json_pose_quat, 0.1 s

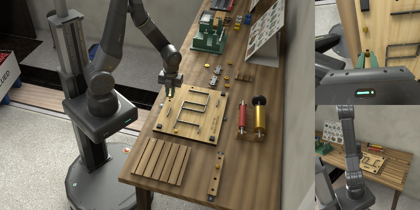R 231 278 43, 0 0 -100, 86 51 0, 14. Base. Camera 1048 -541 1039, -55 49 -68, 67 74 0
{"arm": {"position": [0.231, 0.278, 0.043], "rotation": [0.002, -0.497, -0.868, -0.001], "gripper": 0.014}, "base": [0.000, 0.000, 0.000]}

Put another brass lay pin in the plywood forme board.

{"arm": {"position": [0.231, 0.277, 0.039], "gripper": 0.000}}
